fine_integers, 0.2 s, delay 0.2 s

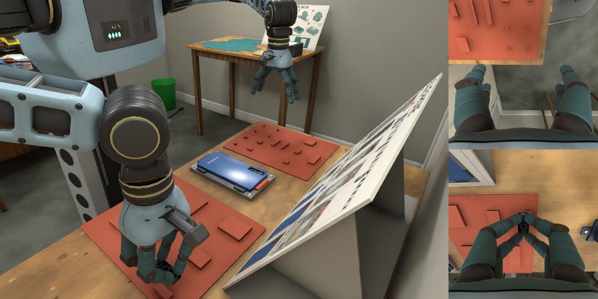R 424 -310 61, 1 0 -100, -23 -97 0, 3, tips 19 -9 131, 19 10 131, -19 10 131, -19 -9 131. L 372 303 111, 0 -1 -100, -98 21 0, 112, tips 18 66 131, 19 -66 131, -19 -66 131, -19 66 131. Base. Camera 625 -497 405, -41 76 -51, 88 47 -2
42378,-30988,6093,-31183,3577,-160,251,1855,-914,13098,1857,957,13144,-1857,981,13089,-1857,-902,13106,37233,30257,11095,19774,-24377,84,11170,1848,6588,13113,1857,-6610,13103,-1857,-6626,13107,-1857,6607,13113,0,0,0

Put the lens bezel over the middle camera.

44797,-19857,8543,-31192,3569,-118,0,1855,-442,12897,1857,171,12801,-1857,274,12772,-1857,-187,12783,37293,30319,11033,19772,-24377,75,11170,1851,6608,13106,1857,-6590,13075,-1857,-6573,13093,-1857,6554,13098,-17,-7,0
